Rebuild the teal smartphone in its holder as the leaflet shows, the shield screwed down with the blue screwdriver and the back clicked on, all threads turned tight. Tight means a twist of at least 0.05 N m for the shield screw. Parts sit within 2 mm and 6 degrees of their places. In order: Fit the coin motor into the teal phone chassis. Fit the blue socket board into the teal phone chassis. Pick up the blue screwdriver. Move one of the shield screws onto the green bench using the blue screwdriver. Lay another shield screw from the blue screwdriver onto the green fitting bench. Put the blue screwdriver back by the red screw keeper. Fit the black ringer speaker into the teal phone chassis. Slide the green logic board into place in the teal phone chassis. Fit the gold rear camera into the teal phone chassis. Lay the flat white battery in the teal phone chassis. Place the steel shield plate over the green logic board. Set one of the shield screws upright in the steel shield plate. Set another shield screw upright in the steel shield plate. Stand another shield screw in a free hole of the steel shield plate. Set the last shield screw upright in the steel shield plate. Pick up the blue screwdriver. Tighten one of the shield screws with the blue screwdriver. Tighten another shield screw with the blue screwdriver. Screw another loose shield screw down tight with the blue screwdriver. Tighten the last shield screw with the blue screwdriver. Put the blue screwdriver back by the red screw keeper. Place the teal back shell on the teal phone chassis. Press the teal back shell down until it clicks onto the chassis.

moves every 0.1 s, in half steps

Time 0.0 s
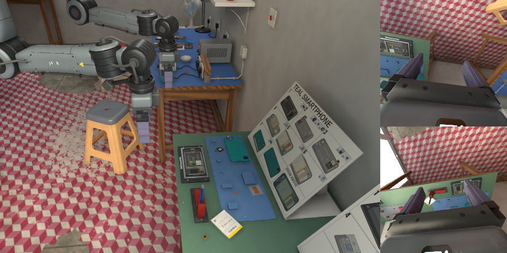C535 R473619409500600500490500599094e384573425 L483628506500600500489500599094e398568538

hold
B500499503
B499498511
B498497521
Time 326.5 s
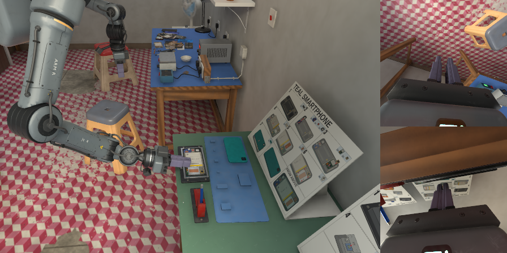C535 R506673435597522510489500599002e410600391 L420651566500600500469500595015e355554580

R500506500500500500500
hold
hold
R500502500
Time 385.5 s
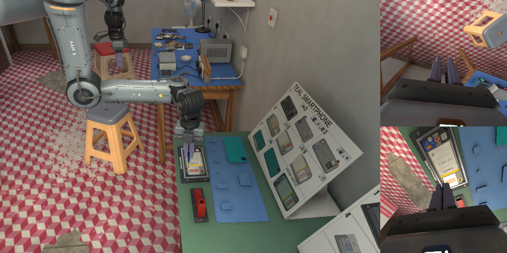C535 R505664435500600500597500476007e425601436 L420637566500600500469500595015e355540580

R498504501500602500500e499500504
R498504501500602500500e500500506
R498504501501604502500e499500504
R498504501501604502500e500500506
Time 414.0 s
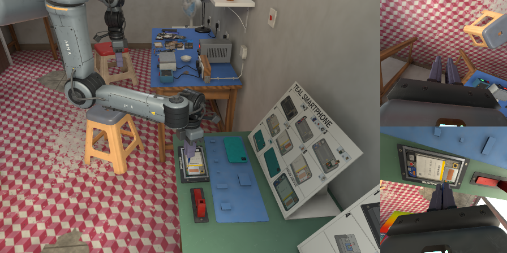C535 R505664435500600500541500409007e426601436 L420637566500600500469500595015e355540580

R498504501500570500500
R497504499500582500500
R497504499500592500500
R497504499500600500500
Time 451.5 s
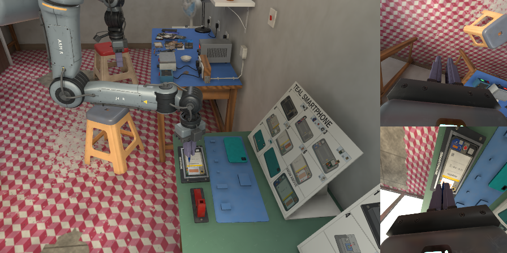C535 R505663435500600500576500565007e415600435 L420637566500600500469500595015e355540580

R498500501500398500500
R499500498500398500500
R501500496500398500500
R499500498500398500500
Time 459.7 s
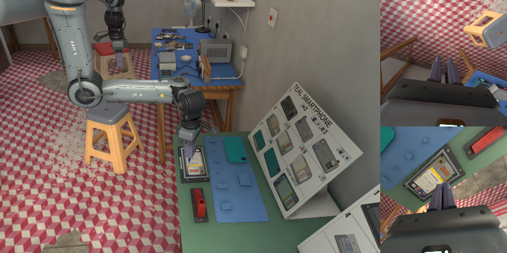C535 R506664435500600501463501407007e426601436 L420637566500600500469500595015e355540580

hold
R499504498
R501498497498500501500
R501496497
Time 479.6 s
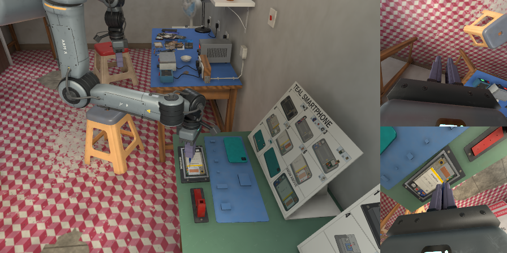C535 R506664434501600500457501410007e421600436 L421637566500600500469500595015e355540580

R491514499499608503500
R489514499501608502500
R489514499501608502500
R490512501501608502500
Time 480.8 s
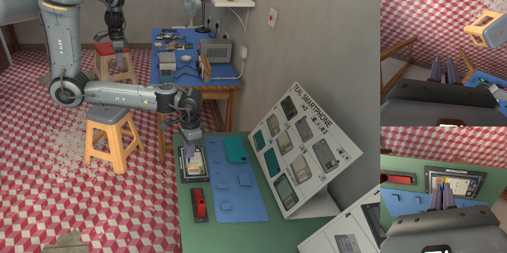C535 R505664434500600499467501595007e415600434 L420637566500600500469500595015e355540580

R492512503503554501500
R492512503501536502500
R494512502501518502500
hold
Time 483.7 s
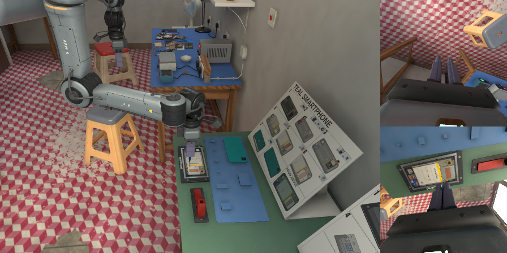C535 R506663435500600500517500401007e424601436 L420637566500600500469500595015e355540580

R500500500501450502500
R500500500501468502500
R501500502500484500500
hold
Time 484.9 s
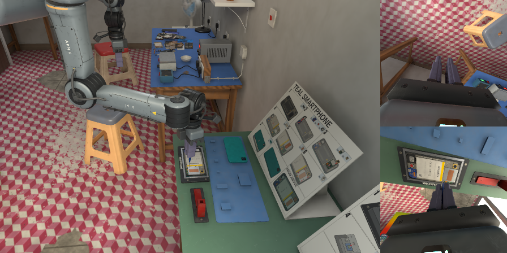C535 R506664435500600500544500410007e426601435 L420637566500600500469500595015e355540580

R500502500
R497504499
R496508499500502500500
R494510500500512500500
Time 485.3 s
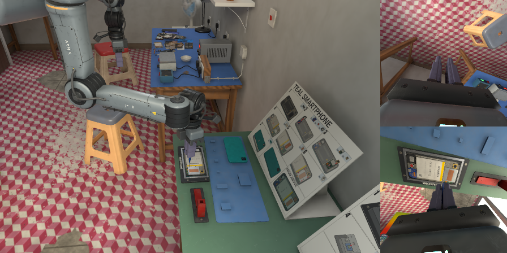C535 R506664435500600500543500410007e426601435 L420637566500600500469500595015e355540580

R492512501500524500500
R492512501500540500500
R494512500501556502500
R493512498501570502500
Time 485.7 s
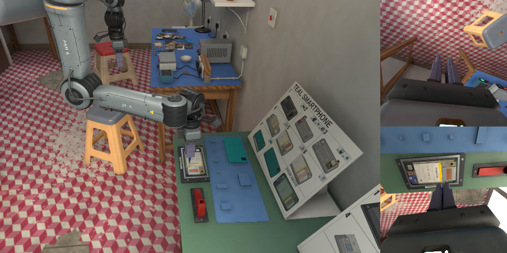C535 R506664435501600500516500401007e424601435 L420637566500600500469500595015e355540580

R493514498501584502500
R491514499501596502500
R491514499499604503500
R491514499499608503500
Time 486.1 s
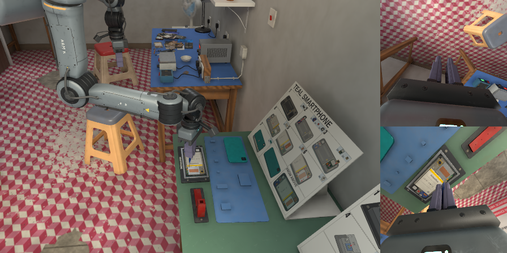C535 R506664435501600500449500414007e419600435 L421637566500600500469500595015e355540580

R491514499501610502500
R489514499501608502500
R489514499501608502500
R490514501501608502500
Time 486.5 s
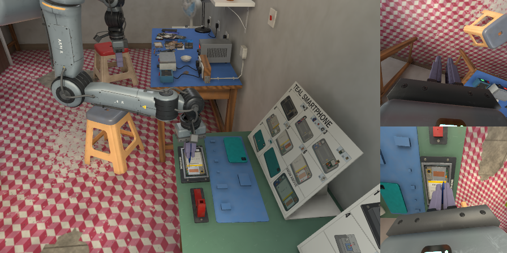C535 R506664434501600500402501479007e416600436 L421637566500600500469500595015e355540580

R490514501501608502500
R490514501501608502500
R492514501501608502500
R492514503501610504500
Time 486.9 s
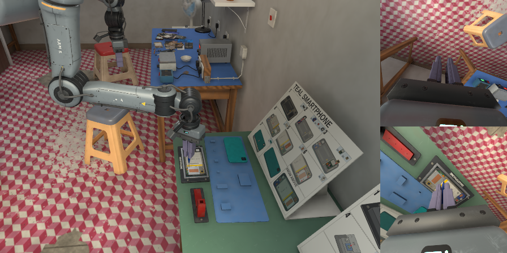C535 R505664434501600500418501557007e414600435 L420637566500600500469500595015e355540580

R492514503501606504500
R492514503501592502500
R492514503501576502500
R492514503501554502500
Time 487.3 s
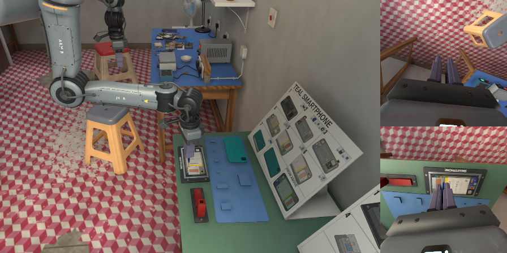C535 R505664435500600500473500596007e415600435 L420637566500600500469500595015e355540580

R492514503501536502500
R492514501501520502500
hold
hold
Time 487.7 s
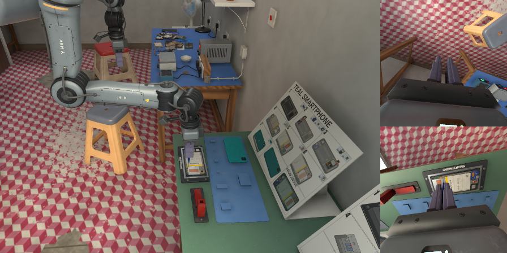C535 R505664435500600500489500599007e415600435 L420637566500600500469500595015e355540580

hold
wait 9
R496506501
R500502500
R500498500
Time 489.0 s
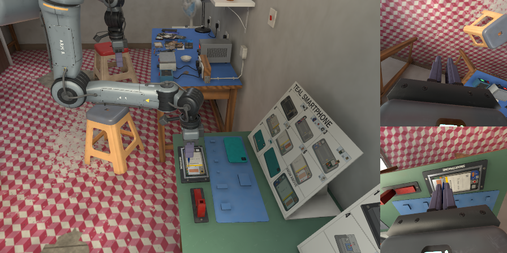C535 R505664435500600500490500599007e416600435 L420637566500600500469500595015e355540580

R500496500500498500500
R500496500500488500500
R500498500500476500500
R502500499500460500500
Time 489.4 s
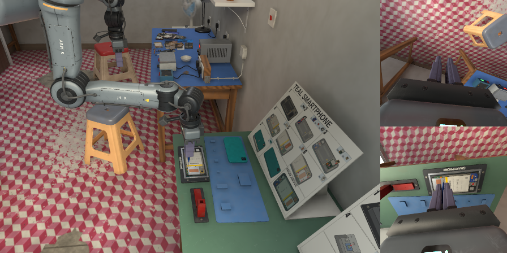C535 R505663435500600500476500597007e416600434 L420637566500600500469500595015e355540580

R502500499500446500500
R500500500500430500500
R500500500500418500500
R501500497500408500500
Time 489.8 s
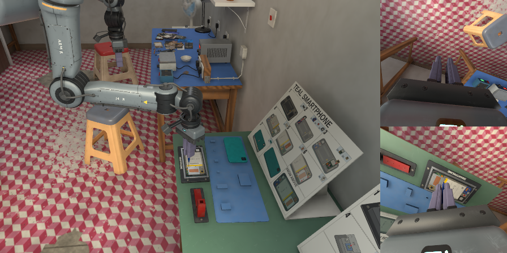C535 R505663434500600500427500569007e415600435 L420637566500600500469500595015e355540580

R502500499502398499500
R502500499502394499500
R500500500500394500500
R502500499500394500500
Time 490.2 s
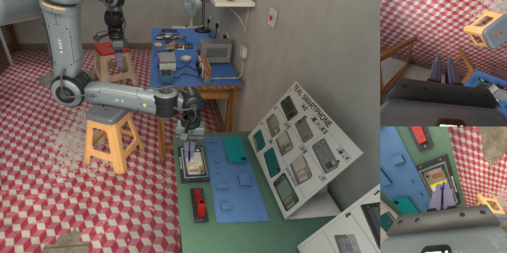C535 R505663434500600500400500494007e416600436 L420637566500600500469500595015e355540580

R502500499500396500500
R503500501500396500500e505502502
R501500502500394500500
R501500502502394499500
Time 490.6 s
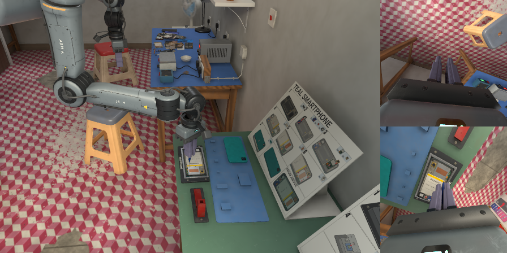C535 R506663435500600500436500424007e418600436 L420637566500600500469500595015e355540580

R502500499500394500500
R501500502500394500500
R501500502500396500500
R501502502501410502500
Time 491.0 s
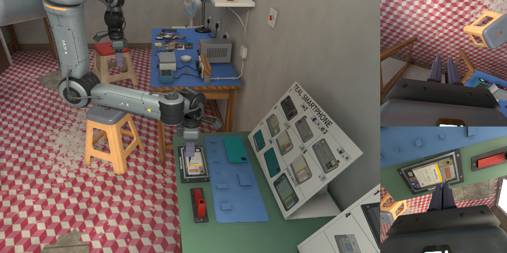C535 R506663435500600500510500400007e422601436 L420637566500600500469500595015e355540580

R500500500501428502500
R500500500502450499500
R498500501500468500500
R498500501500484500500
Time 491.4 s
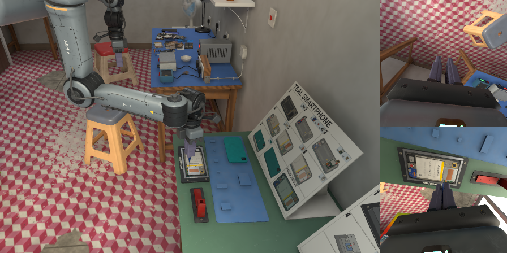C535 R506663435500600500543500410007e425601437 L420637566500600500469500595015e355540580

hold
hold
R500502500
R500504500
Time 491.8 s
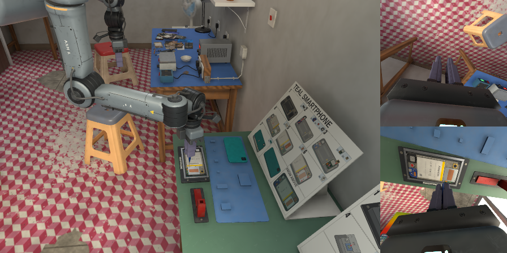C535 R506664435500600500544500410007e425601437 L420637566500600500469500595015e355540580

R502504499
R502504499
hold
hold
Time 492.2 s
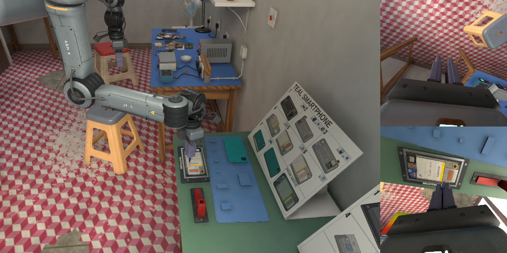C535 R506664435500600500544500410007e425601436 L420637566500600500469500595015e355540580

R496506501
R496508499500502500500
R494510500500512500500
R492514501500524500500
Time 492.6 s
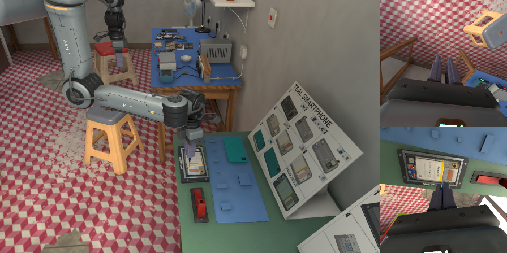C535 R506664435501600500538500408007e424601435 L420637566500600500469500595015e355540580

R491514499500540500500
R493514498501556502500
R493514498501572502500
R491514499499584503500
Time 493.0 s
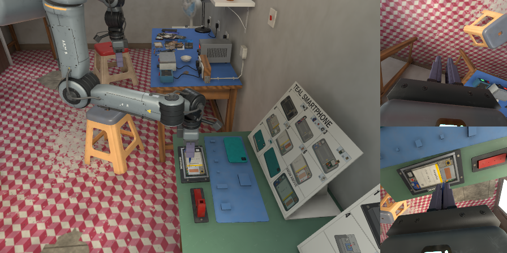C535 R506664435501600500493500400007e421601435 L421637566500600500469500595015e355540580

R491514499501596502500
R491512499501604502500
R491512499501608502500
R491512499501608502500
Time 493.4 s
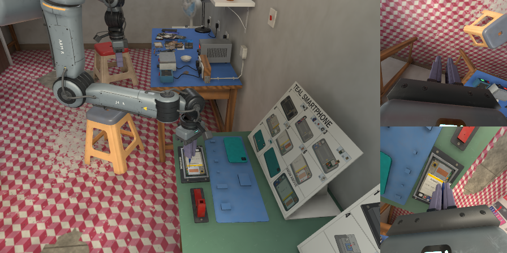C535 R506664434501600500425501434007e417600435 L420637566500600500469500595015e355540580

R491512499501610502500
R491512499501610504500
R489512499501608504500
R490512501499608503500
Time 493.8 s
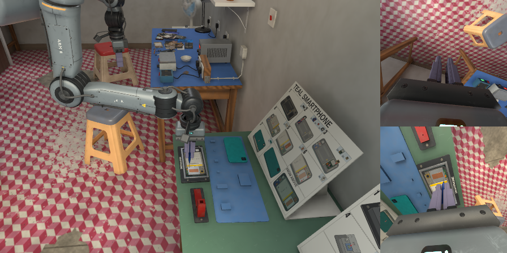C535 R505664434501600500400501510007e415600436 L421637566500600500469500595015e355540580

R490512501501608502500
R492512501501610504500
R492512503501610504500
R491512503501606502500
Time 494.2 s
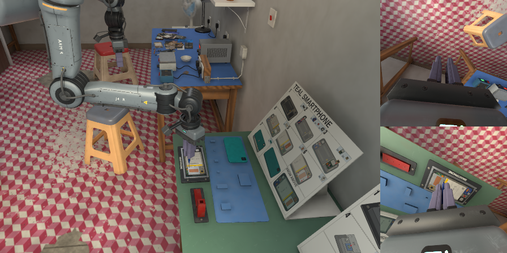C535 R505664434501600499439501579007e415600435 L421637566500600500469500595015e355540580

R491512503501592502500
R492512503503574501500
R492512503503554501500
R492512503501536502500
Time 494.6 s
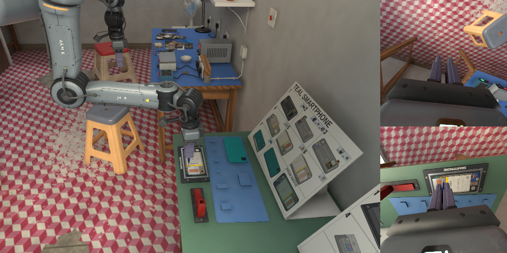C535 R505664434501600499485501599007e415600434 L420637566500600500469500595015e355540580

R492512503501518502500
hold
hold
R497506503
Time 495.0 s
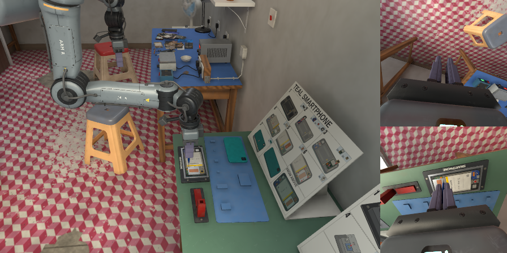C535 R505664435501600499489501599007e416600434 L420637566500600500469500595015e355540580

R501500502
R501496502
R501494502503498501500
R501496502503488501500
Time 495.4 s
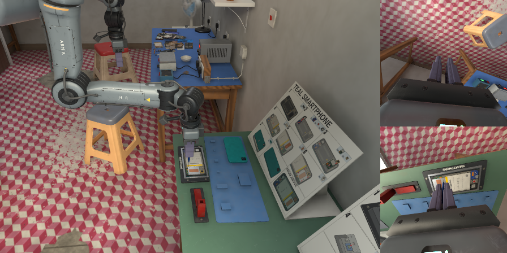C535 R505663435500600500487500599007e416600434 L420637566500600500469500595015e355540580

R500498500500476500500
R499500498499460498500
R499500498500446500500
R500500500500432500500
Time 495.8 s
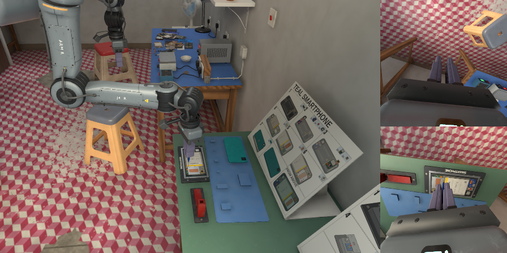C535 R505663435500600500454500589007e416600435 L420637566500600500469500595015e355540580

R502500499500418500500
R502500499500406500500
R502500499500400500500
R502500499500396500500
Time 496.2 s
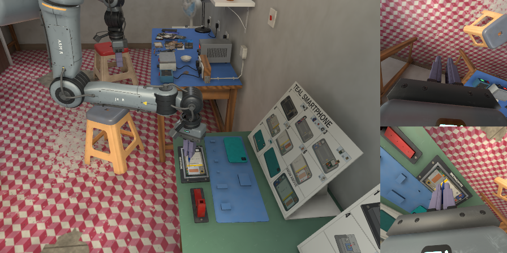C535 R505663434500600500406500535007e415600435 L420637566500600500469500595015e355540580

R500500500500394500500
R502500499502394499500
R502500499502394499500
R503500501500394500500
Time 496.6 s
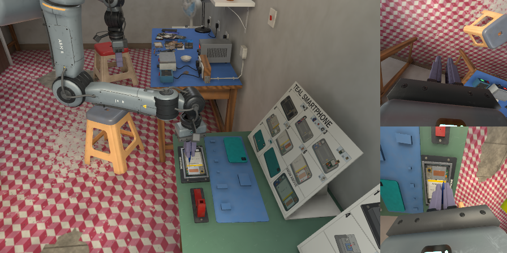C535 R506663434500600500411500455007e417600437 L420637566500600500469500595015e355540580

R503500501500394500500
R501500502500396500500e509500501
R501500502500396500500
R501502502500394500500
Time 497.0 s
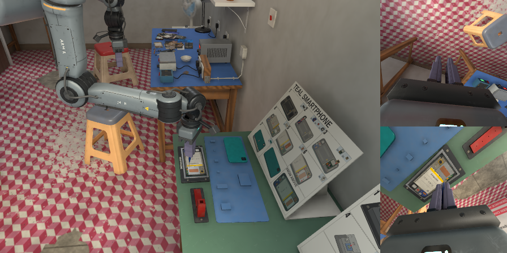C535 R506663435500600500471500404007e419600436 L420637566500600500469500595015e355540580

R500500500500396500500
R500500500501410502500
R501500502501428502500
R501500502502450499500
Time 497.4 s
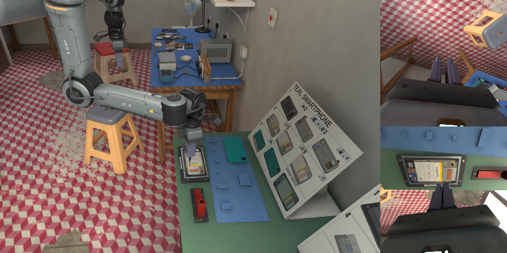C535 R506663435500600500534500406007e424601437 L420637566500600500469500595015e355540580

R498500501502468499500
R498500501500484500500
hold
hold
hold
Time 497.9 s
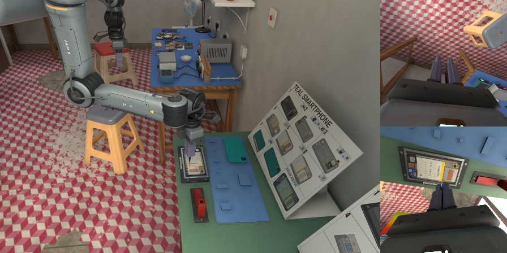C535 R506663435500600500544500410007e425601437 L420637566500600500469500595015e355540580

R500502500
R502504499
R502504499
R500502500
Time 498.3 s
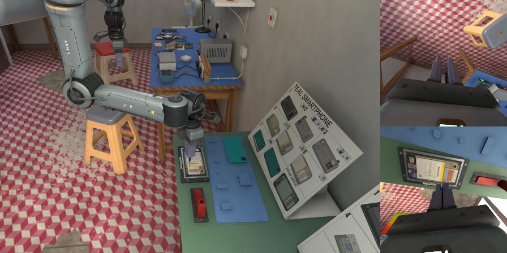C535 R506664435500600500544500410007e425601436 L420637566500600500469500595015e355540580

R500502500
hold
R497506499
R494508500500502500500
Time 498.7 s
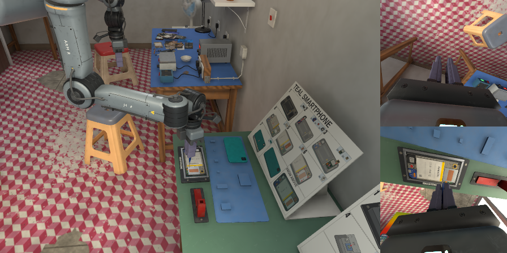C535 R506664435500600500544500410007e425601435 L420637566500600500469500595015e355540580

R494510500500512500500
R491512499500524500500
R491514499500540500500
R493514498499554503500
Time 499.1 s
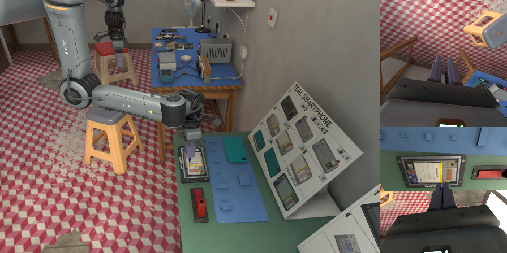C535 R506664435501600500522500402007e423601434 L420637566500600500469500595015e355540580

R493514498499570503500
R491514499501584502500
R491512499501596502500
R491512499501604502500
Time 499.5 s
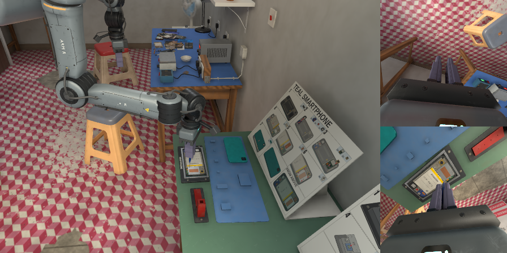C535 R506664435501600500457500409007e419600435 L420637566500600500469500595015e355540580

R491512499501608502500
R491512499501610502500
R491512499501610502500
R489512499501608502500
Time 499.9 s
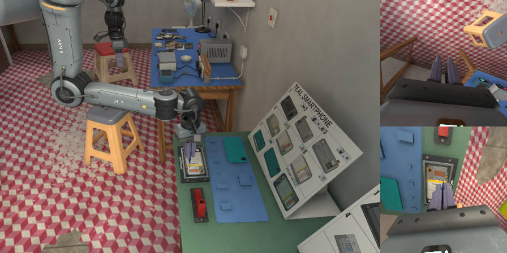C535 R506664434501600500405501470007e416600436 L420637566500600500469500595015e355540580

R489512499501608504500
R490512501501608504500
R490512501499608504500
R490512501501608504500
